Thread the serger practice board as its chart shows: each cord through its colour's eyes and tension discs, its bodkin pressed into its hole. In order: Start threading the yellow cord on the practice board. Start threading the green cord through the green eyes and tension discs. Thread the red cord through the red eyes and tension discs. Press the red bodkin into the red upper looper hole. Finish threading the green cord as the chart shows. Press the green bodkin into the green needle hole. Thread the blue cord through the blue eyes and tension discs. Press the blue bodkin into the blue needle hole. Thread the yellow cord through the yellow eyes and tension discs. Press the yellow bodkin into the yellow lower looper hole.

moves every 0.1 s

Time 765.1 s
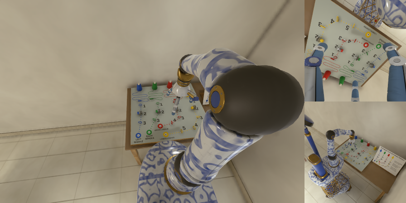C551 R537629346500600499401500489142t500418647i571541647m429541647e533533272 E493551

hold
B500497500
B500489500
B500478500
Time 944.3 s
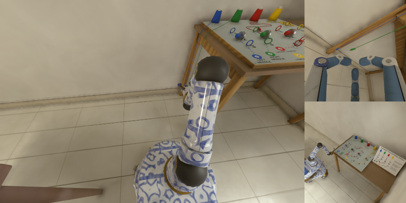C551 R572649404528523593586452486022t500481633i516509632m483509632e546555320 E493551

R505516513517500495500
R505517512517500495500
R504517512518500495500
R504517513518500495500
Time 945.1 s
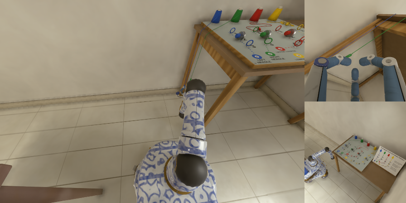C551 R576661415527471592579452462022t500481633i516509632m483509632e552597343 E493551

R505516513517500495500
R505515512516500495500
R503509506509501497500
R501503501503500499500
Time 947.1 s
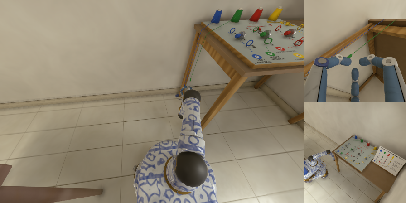C551 R578666419524453585577456453022t500481633i516509632m483509632e553617345 E493551

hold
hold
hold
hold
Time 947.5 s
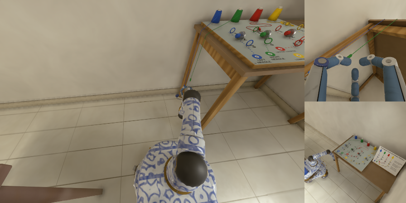C551 R578666419524453585577456453022t500481633i516509632m483509632e553617345 E493551

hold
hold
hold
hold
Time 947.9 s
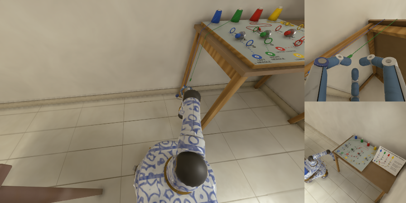C551 R578666419524453585577456453022t500481633i516509632m483509632e553617345 E493551

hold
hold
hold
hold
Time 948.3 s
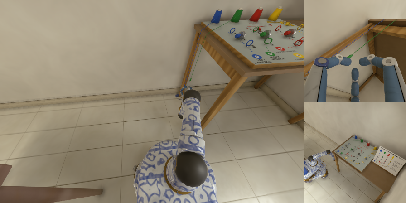C551 R578666419524453585577456453022t500481633i516509632m483509632e553617345 E493551

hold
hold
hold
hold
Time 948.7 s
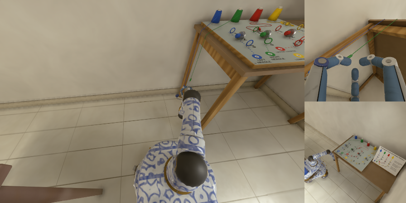C551 R578666419524453585577456453022t500481633i516509632m483509632e553617345 E493551

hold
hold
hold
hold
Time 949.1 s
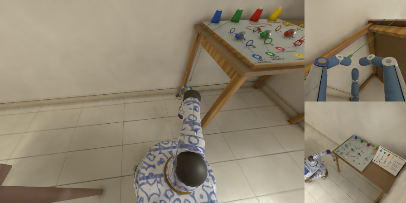C551 R578666419524453585577456453022t500481633i516509632m483509632e553617345 E493551

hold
R500498505
R501496510
R501495511
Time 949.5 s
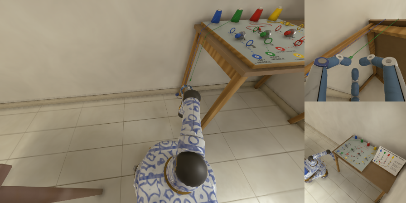C551 R578665422524453585577456453022t500481633i516509632m483509632e553617345 E493551

R501495511
R501495511
R501496511
R501496511
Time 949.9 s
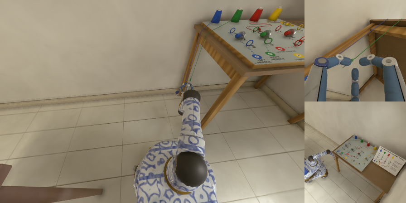C551 R578663427524453585577456453022t500481633i516509632m483509632e553617345 E493551

R501496511
R501495511
R501495510
R500497506
